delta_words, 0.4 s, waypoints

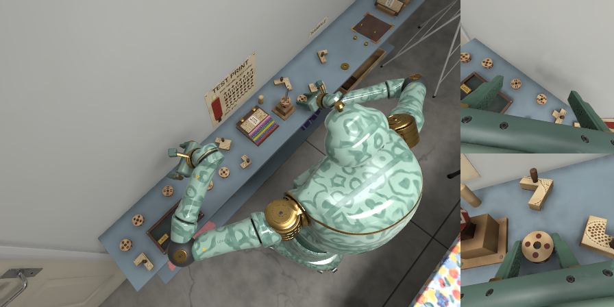R 264 1163 773, -55 64 53, 70 0 72, 49. L -271 873 345, -69 69 24, 33 -1 94, 110. Base. Camera 1182, -8 92 39, 100 9 0

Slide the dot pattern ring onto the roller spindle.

R right 5 up 18 near 6 close 6 B500500500
